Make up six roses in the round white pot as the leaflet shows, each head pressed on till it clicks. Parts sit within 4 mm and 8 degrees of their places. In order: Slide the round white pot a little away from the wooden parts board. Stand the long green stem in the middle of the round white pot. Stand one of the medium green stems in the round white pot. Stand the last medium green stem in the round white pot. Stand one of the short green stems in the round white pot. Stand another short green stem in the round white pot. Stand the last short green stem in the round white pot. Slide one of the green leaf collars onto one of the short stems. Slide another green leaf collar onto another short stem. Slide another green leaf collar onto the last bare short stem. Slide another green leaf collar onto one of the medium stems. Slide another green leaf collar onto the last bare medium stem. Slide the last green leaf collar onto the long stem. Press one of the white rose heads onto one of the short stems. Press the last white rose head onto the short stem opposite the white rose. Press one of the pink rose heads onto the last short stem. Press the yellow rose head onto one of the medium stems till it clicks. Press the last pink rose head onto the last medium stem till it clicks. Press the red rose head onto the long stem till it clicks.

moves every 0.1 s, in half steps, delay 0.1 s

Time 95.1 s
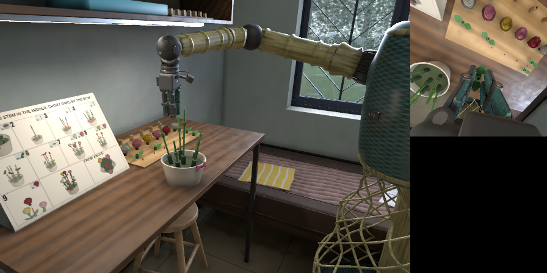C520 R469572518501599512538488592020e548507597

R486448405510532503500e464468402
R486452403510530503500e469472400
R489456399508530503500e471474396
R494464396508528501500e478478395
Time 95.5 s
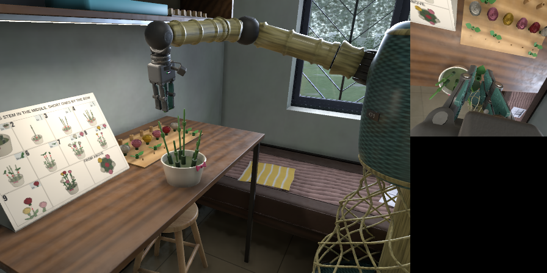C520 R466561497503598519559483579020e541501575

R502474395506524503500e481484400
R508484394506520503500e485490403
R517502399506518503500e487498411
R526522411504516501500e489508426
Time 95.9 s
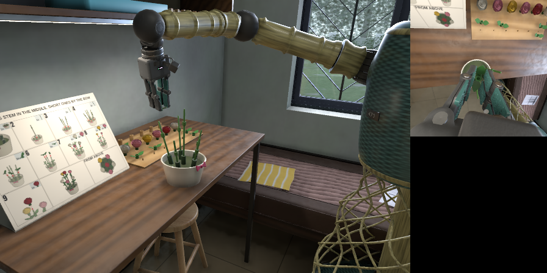C520 R466556477506597522571481568020e538498559

R528544435504514501500e491518452
R526558461502512502500e491522476
R518554487500510502500e492522497
R510540500500506500500e495520505
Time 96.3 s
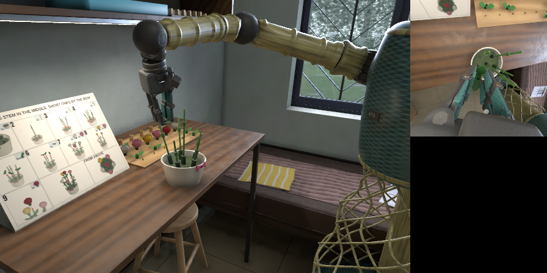C520 R472566462507597524579479558020e536502547

R504520503
hold
hold
hold
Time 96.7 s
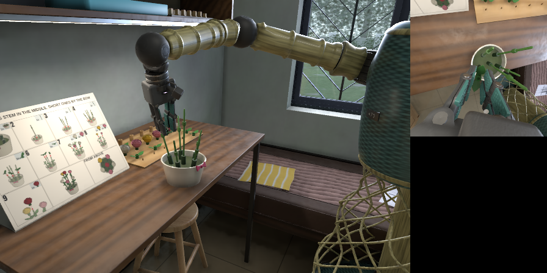C520 R473570462508597524580479557020e535504548

hold
hold
R500500502
hold
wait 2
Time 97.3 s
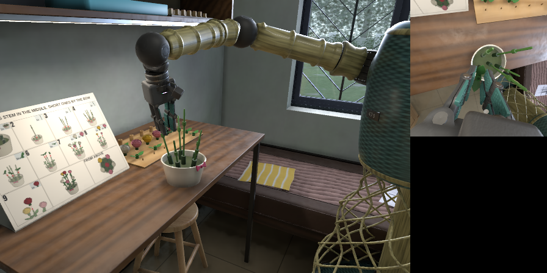C520 R473570463508597524580479557020e535504548

R513502492
R524508486500502500500
R527514484500502502500
R522518487
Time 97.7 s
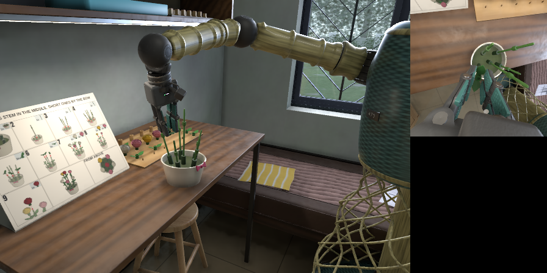C520 R475571461508597524580479556020e535504548

R513518496
R506514501
R502512502e499512508
R502510502
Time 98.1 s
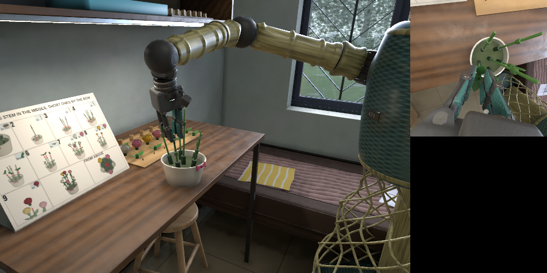C520 R478575460508597524580480556020e535505549

R502508502
hold
hold
hold
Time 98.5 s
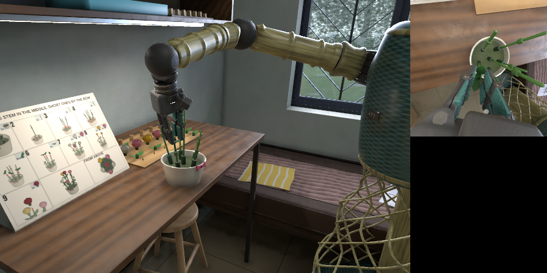C520 R479576460508597524580480556020e535506549

R502510502
R503522507
R503530507
R501530506e497518508
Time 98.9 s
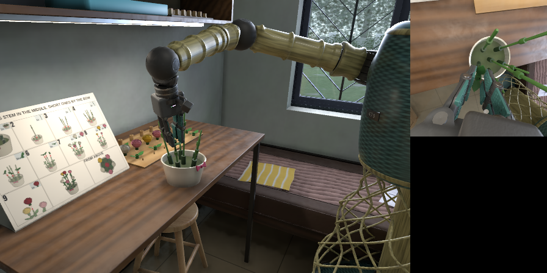C520 R479580461508597524580480556020e535506550

R503528507e497520510
R503522507
R502512502
hold
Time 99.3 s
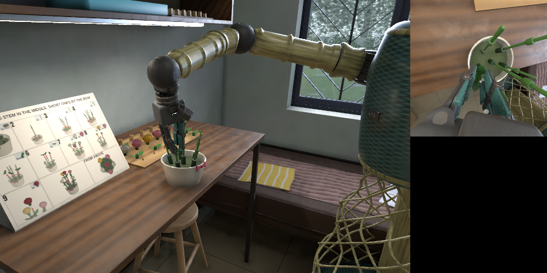C520 R479585463508597524580480556020e534510552

hold
hold
R500500500
hold
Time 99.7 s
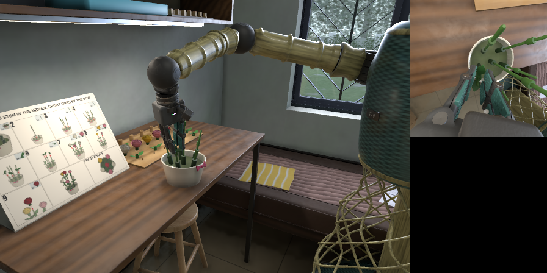C520 R479585462508597524580480556020e534510552

hold
hold
R500500500500500500510
R500500500500500500508
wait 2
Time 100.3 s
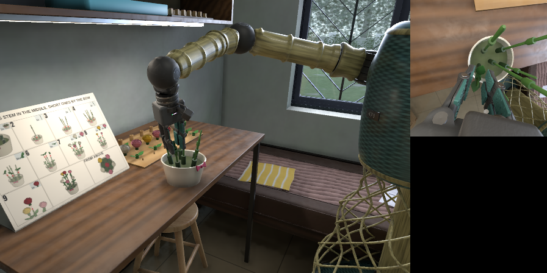C520 R479585462508597524580480556028e534510552

hold
R499484494
R496466487498502500500
R484448471498508502500e501482470
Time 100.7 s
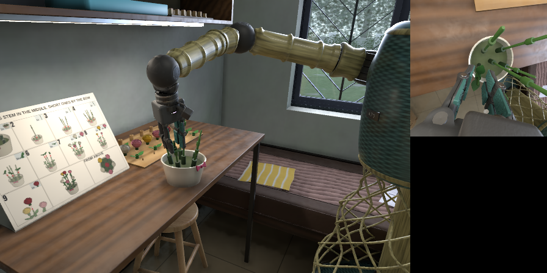C520 R479582461508597523581480556028e535508550

R468442457497514504500e499488451
R447452449497516504500e498494431
R433468451497516504500e498504419
R425488474497518504500e498514431
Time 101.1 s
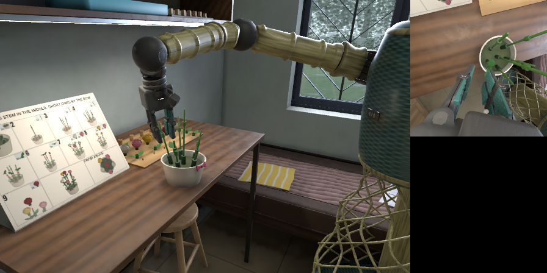C520 R468571451509598520587483547028e534507537

R426506505497518506500e498520461
R431518542495520505500e498520502
R437526571495524507500e495518534
R446526591495528507500e495516560
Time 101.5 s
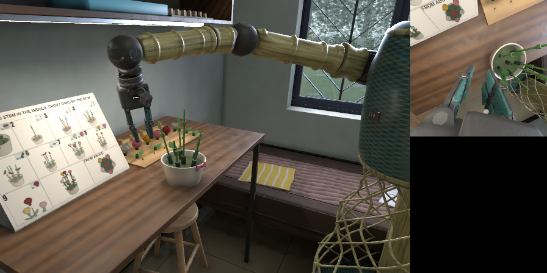C520 R453574459509598516594486533028e534511534

R457526599495530507500e498512577
R467526600495530507500e500512583
R470526601495530507500e503514585
R472524601495530507500e506508582
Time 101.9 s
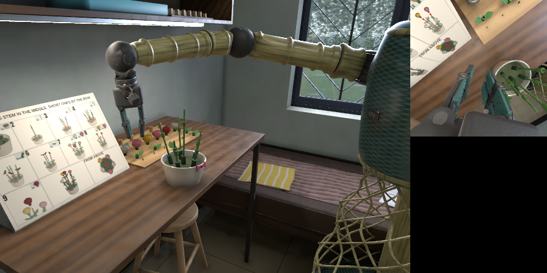C520 R446579477507599511599491514028e533513546

R472524603495530505500e510508578
R474522601495526505500e511510574
R474524601495524505500e511516573
R474522601495524505500e512512567
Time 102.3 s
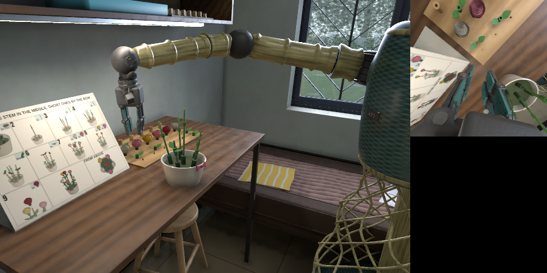C520 R440584499505600506600496493028e535516563

R475524599495522503500e513516559
R471526599497518504500e513520550
R465530598497516504500e508522538
R458534589497516504500e503524519
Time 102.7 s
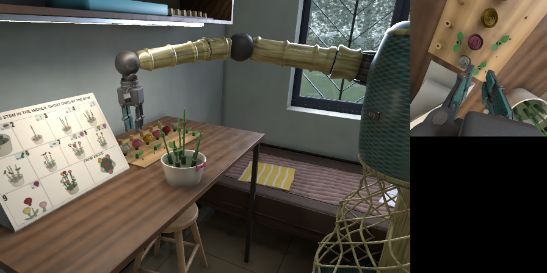C520 R434590521503600502598498478028e537519576

R451538582497514504500e496532499
R447542553499512504500e486540470
R444544524500510502500
R454540497500506502500
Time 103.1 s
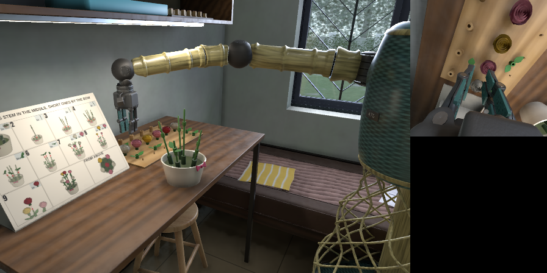C520 R421600537501600500595499468028e535529571

R472530488501504504500
R487516490
R495504495
R499500496500500500500
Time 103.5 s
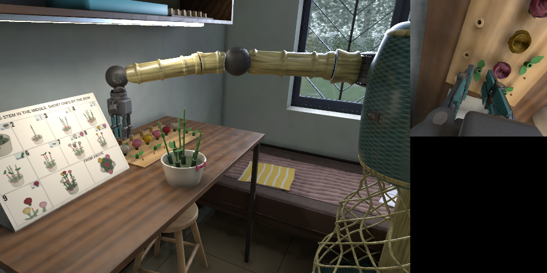C520 R417604536500600500594500466028e534533564

hold
hold
hold
hold
hold
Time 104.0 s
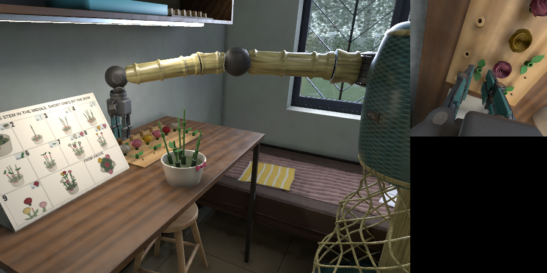C520 R417604535500600500594500466028e534533563

R501498496
hold
hold
hold
R502514502
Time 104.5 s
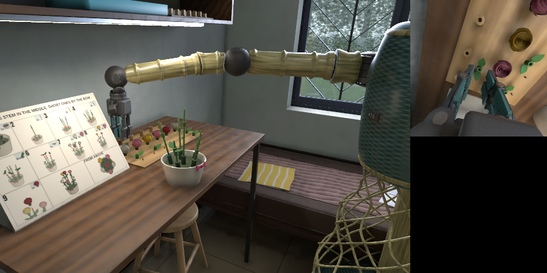C520 R417604535500600500594500466028e534533563

R503530507
R503540505
R502538502
R500532500
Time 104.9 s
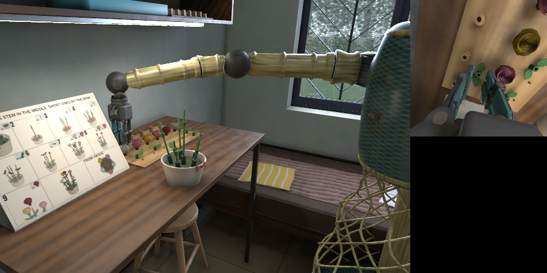C520 R418611536500600500594500466028e534535564

R500526498
R500514498
hold
hold
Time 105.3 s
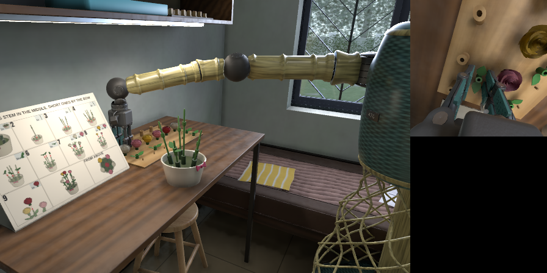C520 R417615536500600500594500466028e533538562

R502498500
hold
R500500500500500500472
hold
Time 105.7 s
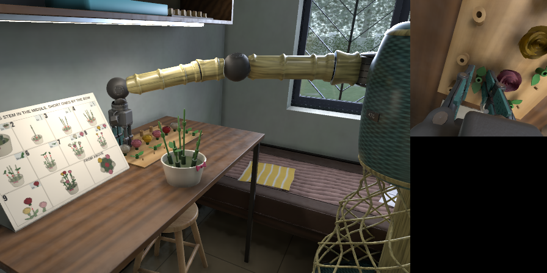C520 R417615536500600500594500466028e533538563

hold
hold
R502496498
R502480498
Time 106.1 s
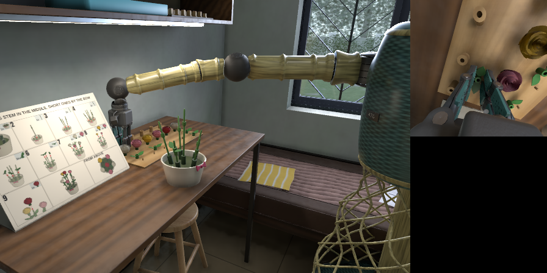C520 R418615536500600500594500466019e533538563

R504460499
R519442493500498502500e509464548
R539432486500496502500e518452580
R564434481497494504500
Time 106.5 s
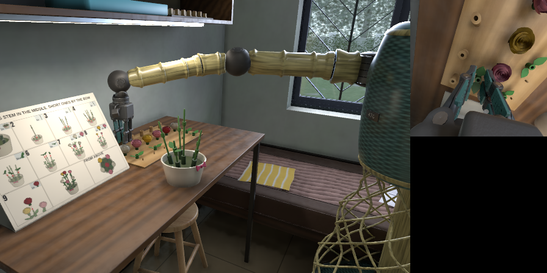C520 R420606535499600500594501467020e534533568

R583440474495494503500
R596450468496494501500
R598450468495492503500e541460587
R598454468497490504500e543466577
